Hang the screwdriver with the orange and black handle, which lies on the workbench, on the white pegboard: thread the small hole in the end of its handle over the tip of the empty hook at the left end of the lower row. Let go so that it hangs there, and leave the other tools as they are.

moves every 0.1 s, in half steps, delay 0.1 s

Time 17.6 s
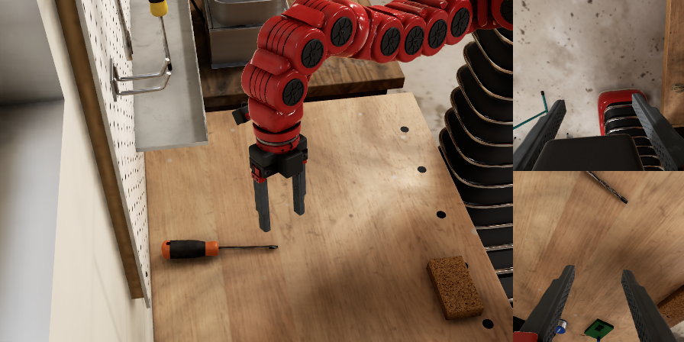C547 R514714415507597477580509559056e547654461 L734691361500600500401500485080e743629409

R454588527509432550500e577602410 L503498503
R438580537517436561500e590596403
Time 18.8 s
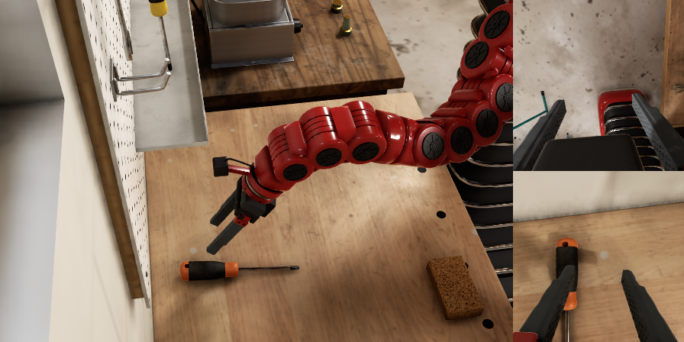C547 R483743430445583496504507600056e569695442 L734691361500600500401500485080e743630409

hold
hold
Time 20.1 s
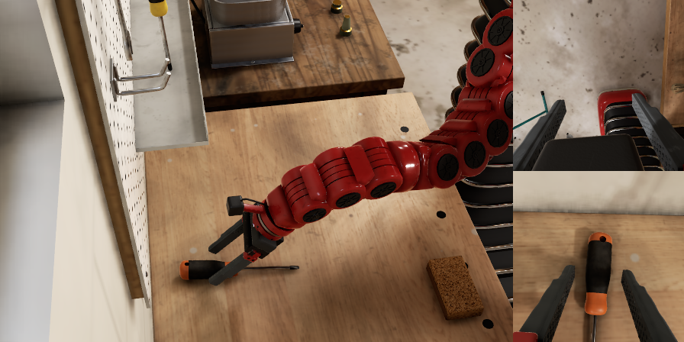C547 R483750418436576496494500600056e574702438 L734691361500600500401500485080e743630409

hold
hold
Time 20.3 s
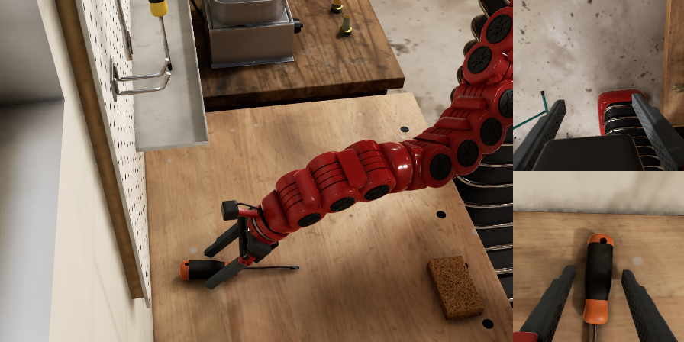C547 R482752418436577496494500600056e572703439 L734691361500600500401500485080e743630409

R500498503499500501460
R500498503500500500460
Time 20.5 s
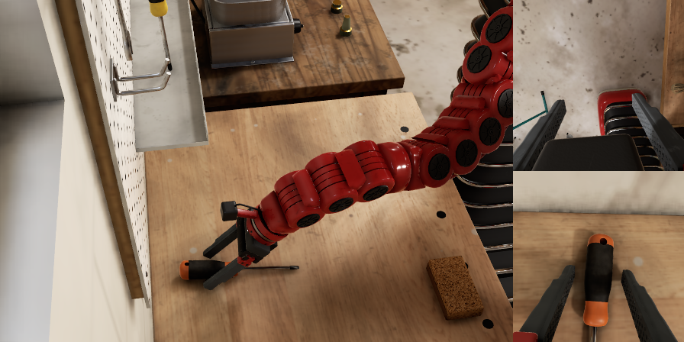C547 R481752418436576496494500600056e572703439 L734691361500600500401500485080e743630409

R500498503500500500460
R500496503500500500460
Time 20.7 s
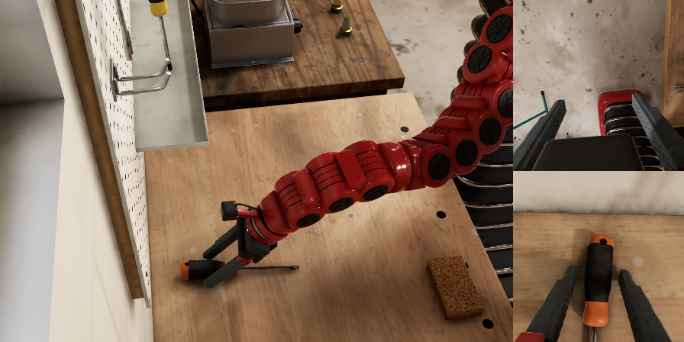C547 R481753418435576496494500600042e572703439 L734691361500600500401500485080e743630409

R500496503500500500490
R500496503500500500490
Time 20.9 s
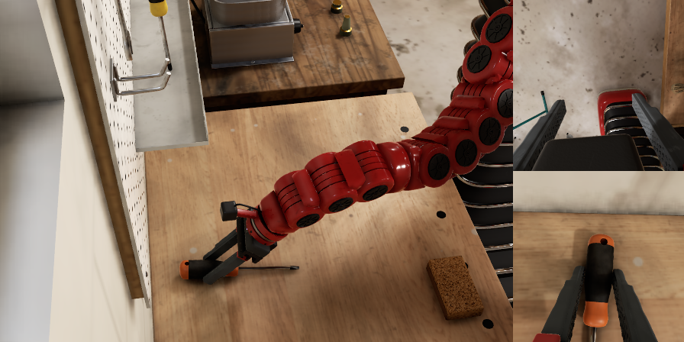C547 R481753418436576496494500600033e572703439 L734691361500600500401500485080e743630409

R500496503500500500490
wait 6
R503494503
R504494504
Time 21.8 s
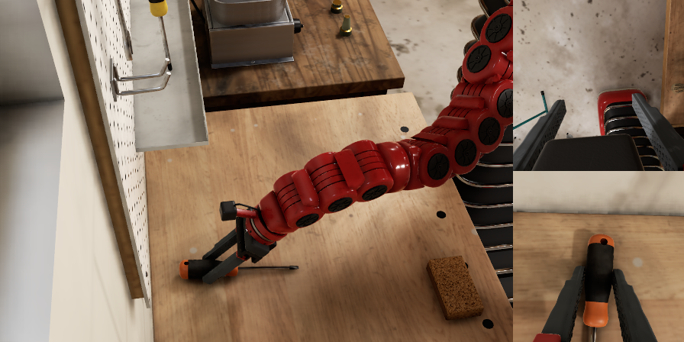C547 R481753418436576496494500600033e572703439 L734691361500600500401500485080e743630409

hold
hold
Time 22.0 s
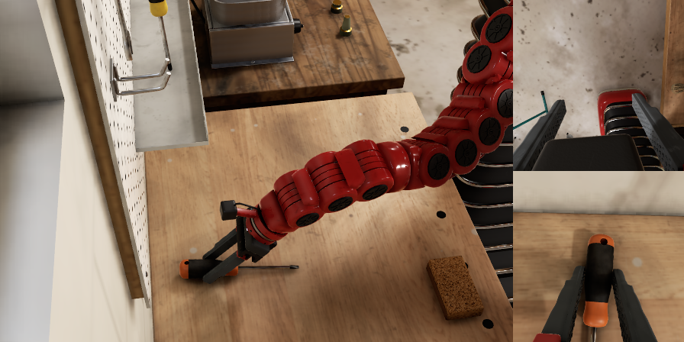C547 R481752418436576496494500600033e572703439 L734691361500600500401500485080e743630409

hold
R501492501
R501480501
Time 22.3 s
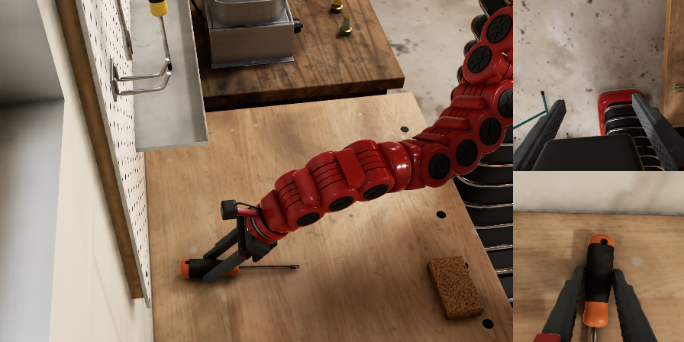C547 R481752419436576496494500600033e572703439 L734691361500600500401500485080e743630409

R501460499
R504432490503500503500
